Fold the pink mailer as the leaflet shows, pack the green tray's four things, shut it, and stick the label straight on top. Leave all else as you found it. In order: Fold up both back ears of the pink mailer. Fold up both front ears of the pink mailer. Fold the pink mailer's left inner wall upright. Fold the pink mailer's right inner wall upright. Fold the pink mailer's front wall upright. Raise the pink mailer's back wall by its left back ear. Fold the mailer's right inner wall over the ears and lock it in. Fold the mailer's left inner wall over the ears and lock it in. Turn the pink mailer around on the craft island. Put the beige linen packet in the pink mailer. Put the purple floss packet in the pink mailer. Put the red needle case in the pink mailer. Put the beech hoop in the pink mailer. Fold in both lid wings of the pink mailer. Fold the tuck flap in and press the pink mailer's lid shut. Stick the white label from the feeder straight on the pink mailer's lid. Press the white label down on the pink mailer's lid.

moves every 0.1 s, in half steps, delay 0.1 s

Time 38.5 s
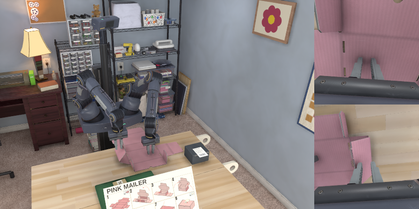C527 R445756596500600500407499464020e394657641 L492779613500600500407500464020e497671674

R533516513
R505542504
R479562493
R468558489
R470506490
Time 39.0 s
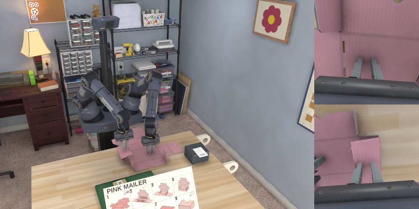C527 R451762599500600499407499464020e400661640 L492779613500600500407500464020e497671674

R477442492
R487406496
R491406497
R496442499
R498476499
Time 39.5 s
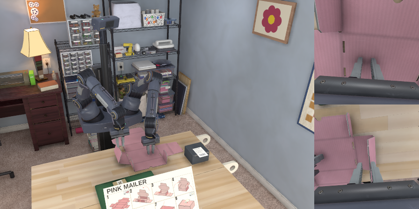C527 R446751597500600499407500464021e393655642 L492779613500600500407500464020e497671674

hold
hold
hold
hold
R497502501
hold
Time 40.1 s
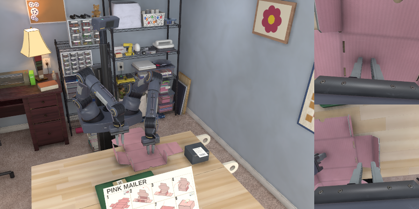C527 R446748597500600500407500464021e392655643 L492779613500600500407500464020e497671674

hold
hold
R506498506500488500540 L499498504
R515498513500476500540 L499484504
R521498520500468500540 L503464503
